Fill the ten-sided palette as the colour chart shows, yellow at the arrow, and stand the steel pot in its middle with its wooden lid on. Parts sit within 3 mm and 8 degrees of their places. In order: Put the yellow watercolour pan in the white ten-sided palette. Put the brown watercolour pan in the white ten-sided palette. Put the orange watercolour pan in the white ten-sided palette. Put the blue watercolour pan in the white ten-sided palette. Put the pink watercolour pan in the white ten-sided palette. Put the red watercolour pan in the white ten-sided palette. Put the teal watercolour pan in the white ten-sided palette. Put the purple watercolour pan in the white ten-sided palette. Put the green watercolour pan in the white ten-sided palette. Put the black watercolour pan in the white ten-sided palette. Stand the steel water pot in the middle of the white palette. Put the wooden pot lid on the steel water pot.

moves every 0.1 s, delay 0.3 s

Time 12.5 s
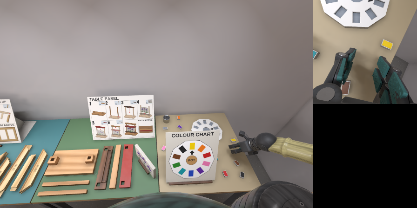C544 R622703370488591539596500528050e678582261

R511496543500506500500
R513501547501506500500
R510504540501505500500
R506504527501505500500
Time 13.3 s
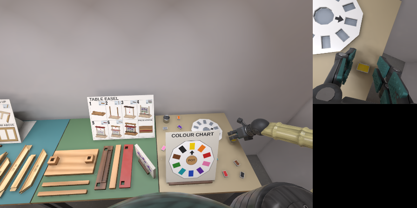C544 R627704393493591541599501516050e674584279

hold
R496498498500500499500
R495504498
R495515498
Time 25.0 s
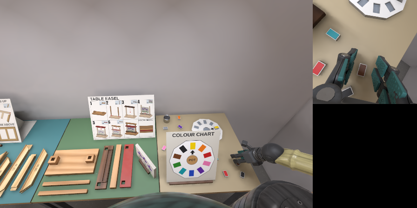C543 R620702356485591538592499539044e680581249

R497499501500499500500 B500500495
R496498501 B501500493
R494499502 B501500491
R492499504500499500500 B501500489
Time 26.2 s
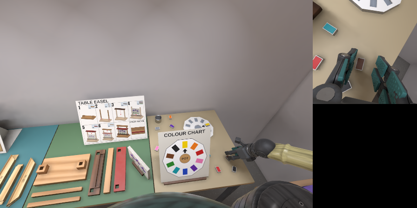C544 R610703363482591537589500545044e679583260

R478499512500496500500 B501500477
R478500513500496500500 B502500477
R477500513500495500500 B502500476
R476500514500495500500 B501500476
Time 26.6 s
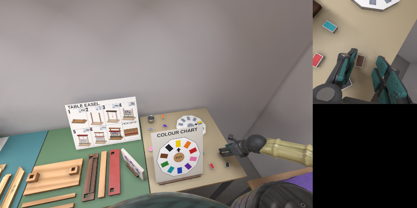C544 R603703368480591536587500550044e679584270

R476499513500495500500 B501500476
R475499512500495500500 B502500476
R475499511500496500500 B502500477
R475500512500496500500 B501500478
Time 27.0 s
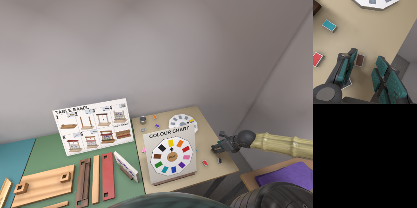C544 R592703374477591534582500557044e676584284

R475500511500495500500 B501500479
R476499510500495500500 B501500479
R477499509500496500500 B501500480
R478499509500496500500 B501500482
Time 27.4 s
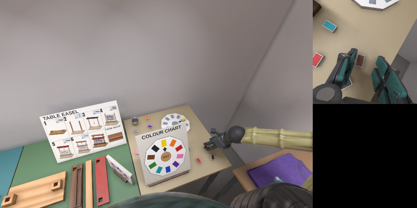C544 R581703379475591532578500562044e673583298

R478500508500496500500 B501500484
R479500507500496500500 B501500485
R481499506500497500500 B501500487
R483499505500497500500 B501500489
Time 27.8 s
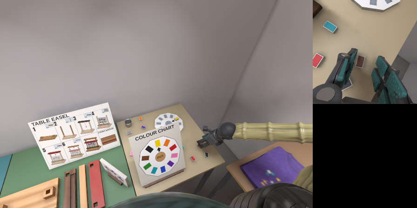C544 R573703383473591531575500566044e669581309

R485499505 B501500491
R487499504500498501500 B500500493
R489499503 B500500495
R492500502501498500500 B500500497
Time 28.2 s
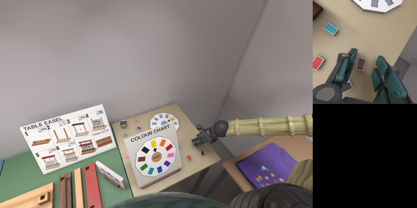C544 R565703385472591530572500569044e665580318

R493500502
R494499502500499500500
R496499501
R497499500
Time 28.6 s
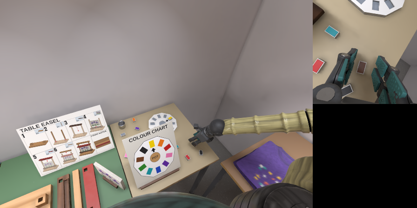C544 R562703386471591530570499571044e663579322

hold
R499500500
hold
hold
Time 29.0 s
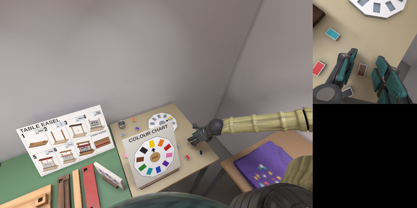C544 R560703387471591529570500571044e662579323

hold
R501506499500500500494
R503512499500501500500
R502513499
R501512499
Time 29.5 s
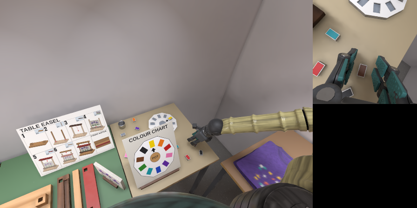C544 R561704387471591529570500571044e662579324

R500509499
R500506499500500500476
R500504499
hold
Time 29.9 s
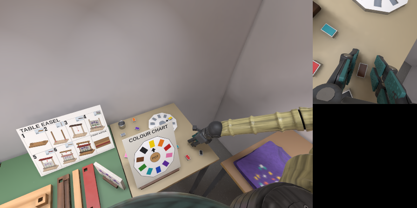C544 R561709386471591529571500571038e660579327

R500502500
hold
hold
R495493505500501500490
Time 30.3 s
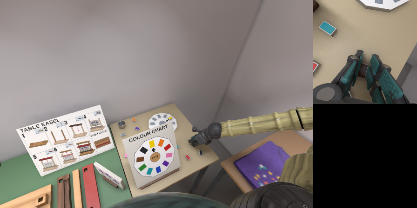C544 R561710387471591529571500571019e660580328

R489484511500503500500
R480482521500505500500
R473485528500506500500
R468490534500507499500
R466494536500507499500
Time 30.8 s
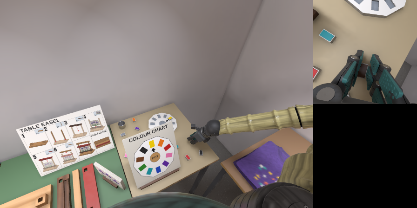C544 R557705391472591531574500568019e657578331

R465496536500507500500
R465497536501507500500e465499536
R466498536501507500500e465503533
R466498536500507500500
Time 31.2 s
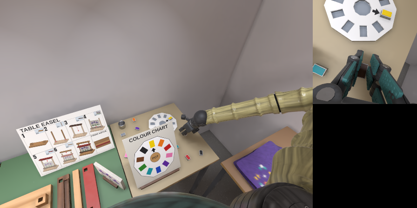C544 R543702407475591533580500560019e643576349

R465497536500507500500
R465497537501507500500
R466498536501507500500
R466498535501507500500
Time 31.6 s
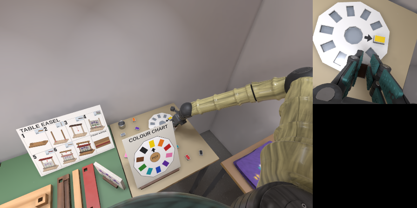C544 R526701425479591535587500550019e627576363

R466500536501507500500
R467503535500507500500
R473505528500506500500e466510516
R481505519501505499500
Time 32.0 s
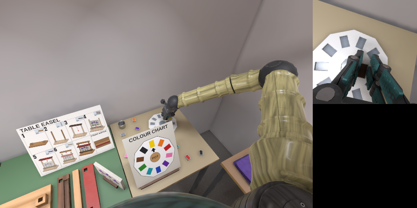C544 R511701440483591538592500540019e609576374

R491503509501503500500
hold
hold
R500499499
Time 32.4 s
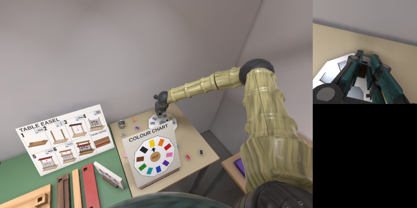C544 R504702448486591539594500534019e597578379

hold
hold
R501500500
R502500500
R502501500
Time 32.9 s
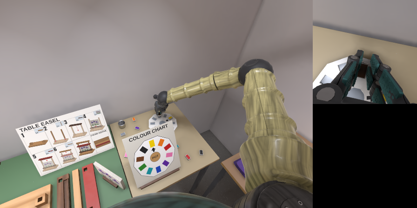C544 R504702448485591539594500535019e598578379

hold
hold
hold
R499503500
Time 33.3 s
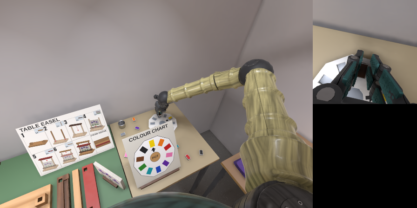C544 R505702448485591539594500535019e598578379

R499507500500501500500
R499509500
R500507500
R500505499
R500504499
